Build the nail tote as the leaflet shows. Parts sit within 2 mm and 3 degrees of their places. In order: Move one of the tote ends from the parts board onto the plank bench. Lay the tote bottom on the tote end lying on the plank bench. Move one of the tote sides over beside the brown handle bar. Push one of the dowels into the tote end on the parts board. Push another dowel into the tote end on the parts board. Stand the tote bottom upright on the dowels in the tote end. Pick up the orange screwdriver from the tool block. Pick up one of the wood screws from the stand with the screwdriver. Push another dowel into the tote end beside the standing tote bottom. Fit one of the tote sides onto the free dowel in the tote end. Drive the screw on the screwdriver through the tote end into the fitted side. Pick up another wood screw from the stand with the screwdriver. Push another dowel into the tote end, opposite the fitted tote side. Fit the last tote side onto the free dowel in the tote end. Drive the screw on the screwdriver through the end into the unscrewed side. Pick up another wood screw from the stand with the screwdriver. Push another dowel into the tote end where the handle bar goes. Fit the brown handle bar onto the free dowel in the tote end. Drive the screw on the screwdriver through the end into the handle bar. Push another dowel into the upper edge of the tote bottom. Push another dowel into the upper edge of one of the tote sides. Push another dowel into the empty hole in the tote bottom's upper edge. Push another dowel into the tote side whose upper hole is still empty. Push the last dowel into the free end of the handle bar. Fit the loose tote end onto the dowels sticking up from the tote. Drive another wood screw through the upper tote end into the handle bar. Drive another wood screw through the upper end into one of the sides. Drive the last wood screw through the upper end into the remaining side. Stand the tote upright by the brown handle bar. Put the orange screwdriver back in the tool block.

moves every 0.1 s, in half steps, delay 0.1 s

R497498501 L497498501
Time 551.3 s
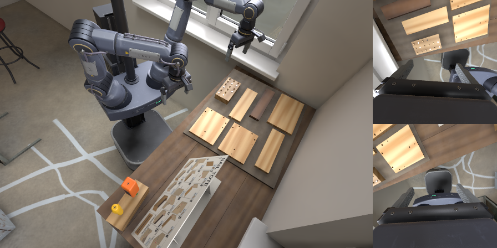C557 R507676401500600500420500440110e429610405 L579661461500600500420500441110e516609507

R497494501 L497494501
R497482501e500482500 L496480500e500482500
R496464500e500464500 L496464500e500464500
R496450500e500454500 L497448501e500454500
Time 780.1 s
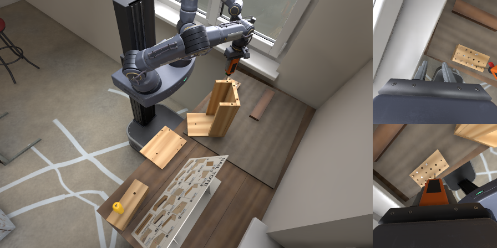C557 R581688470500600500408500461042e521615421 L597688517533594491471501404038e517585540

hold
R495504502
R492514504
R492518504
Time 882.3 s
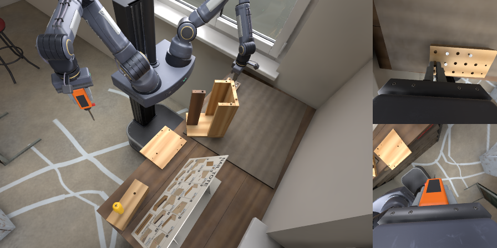C557 R421655373500600500408500461042e412597451 L599723485500600500444500417006e577609536

L477418464
L469412446504502501500e473474488
L463414433506502502500
L462416424
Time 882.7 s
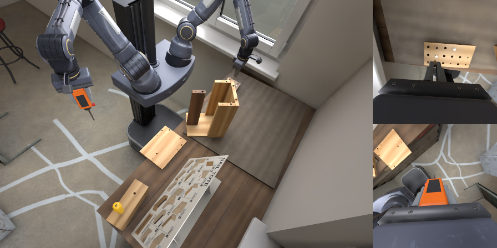C557 R421655373500600500408500461042e412597451 L595707478500600502444501417006e570603535

L461416421504500501500
L460416423
L459414427
L457410431
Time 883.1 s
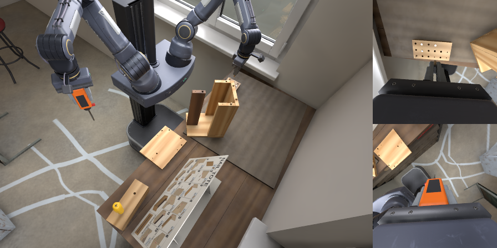C557 R421655373500600500408500461042e412597451 L587689462499600505444503418006e568600528

L455410438497500501500e495494473
L453406442497500503500
L453406444497500503500
L452410440497500501500
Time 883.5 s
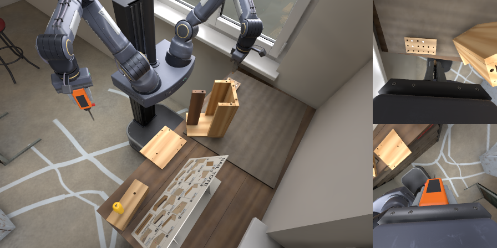C557 R421655373500600500408500461042e412597451 L578670448498600503444502417006e566598522

L452420433496500500500
L457440420496500499500
L464468414497500497500
L476502427497498497500
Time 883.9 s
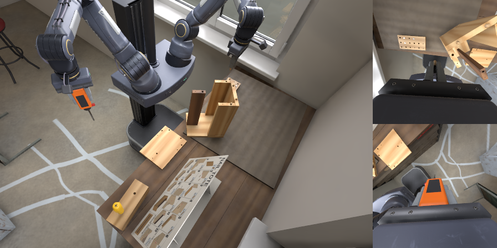C557 R421655373500600500408500461042e412597451 L568654434498600501444500417006e565598511

L485524448e510520450
L496532477
L500524496
L501512503
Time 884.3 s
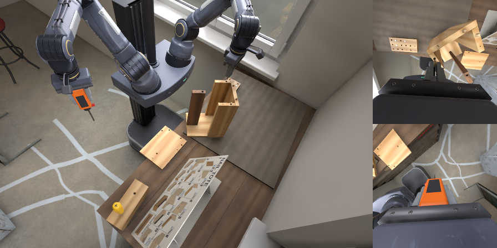C557 R421655373500600500408500461042e412597451 L564656422499600500444500417006e567602500

hold
hold
hold
L500502504
L500506504
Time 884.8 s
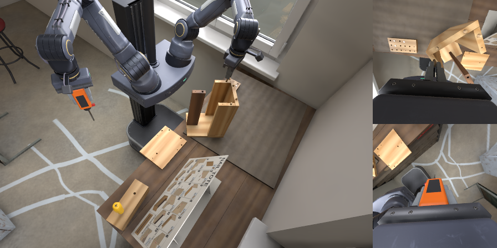C557 R421655373500600500408500461042e412597451 L565658422500600500444500417006e567602500

L500508504
L500508504
L500508504
L500506504
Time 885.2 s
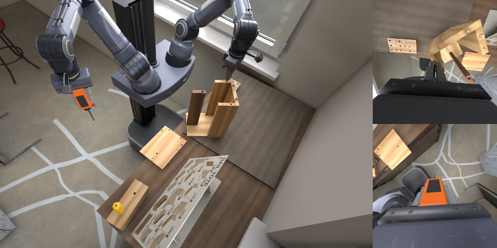C557 R421655373500600500408500461042e412597451 L565660422500600500444500417006e567602500

hold
hold
hold
L499508502
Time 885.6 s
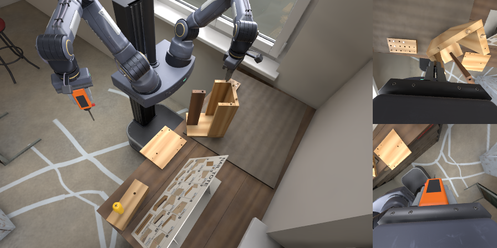C557 R421655373500600500408500461042e412597451 L565661422500600500444500417006e568602501

L499514504
hold
L499504502500500500512
L499502502
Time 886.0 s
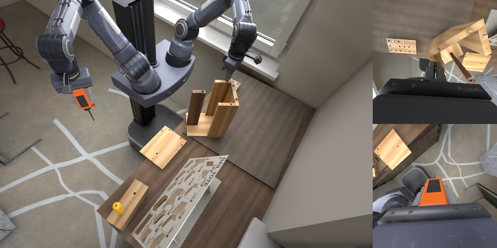C557 R421655373500600500408500461042e412597451 L565662422500600500444500417006e568602501

hold
hold
L500496504
L500484504
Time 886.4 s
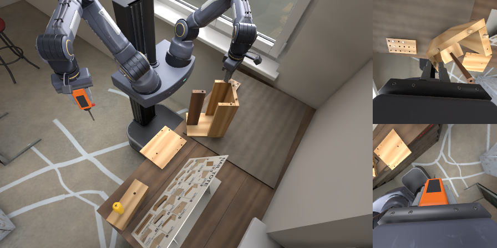C557 R421655373500600500408500461042e412597451 L565663422500600500444500417018e568602500

L500472504
L505474510
L510488519
L510504519
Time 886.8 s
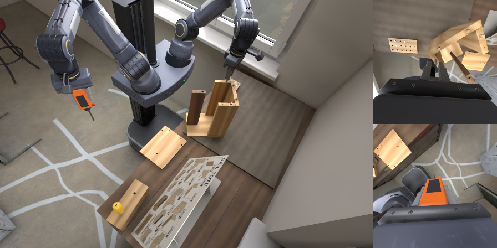C557 R421655373500600500408500461042e412597451 L565659423500600500444500417018e567601501

L506514513
L502520507
L500522504
L499528502
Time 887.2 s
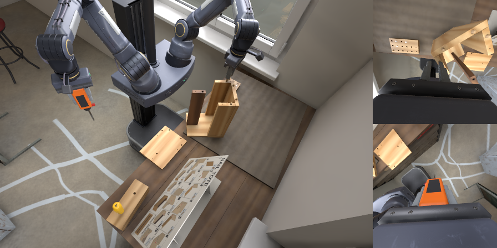C557 R421655373500600500408500461042e412597451 L567661425500600500444500417018e567601503

L501532503
L499534504
L500534504
L500536504
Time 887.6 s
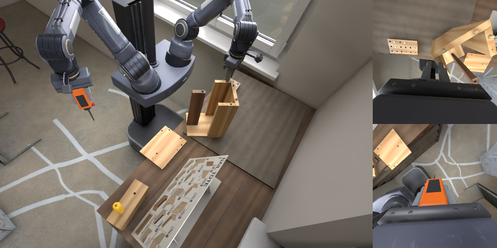C557 R421655373500600500408500461042e412597451 L567663425500600498444499417018e568601504

hold
L500536504
hold
hold
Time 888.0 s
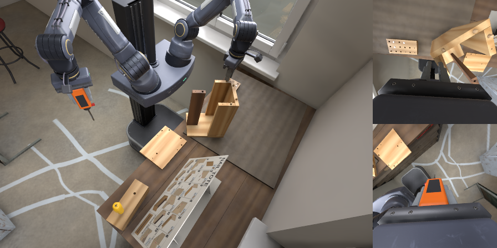C557 R420655373500600500408500461042e412597451 L566663425500600497444498417018e568601504

L500518504e510508491
L500500504
L500490504
L500480506
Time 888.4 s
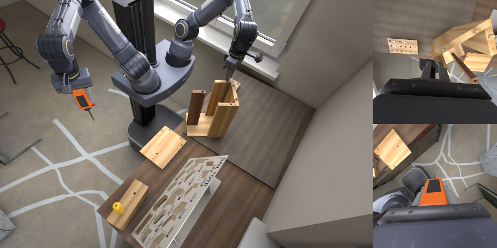C557 R421655373500600500408500461042e412597451 L566663425500600499444499417018e568601504

L504462518
L511454534
L524470562498500499500
L533498585498502499500
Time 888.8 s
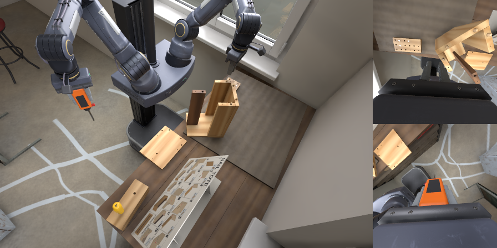C557 R421655373500600500408500461042e412597451 L568656429500600500444500417018e567600507

L538532593
L538562589502502501500
L535584579e495500554
L532592569504500500500e502506539
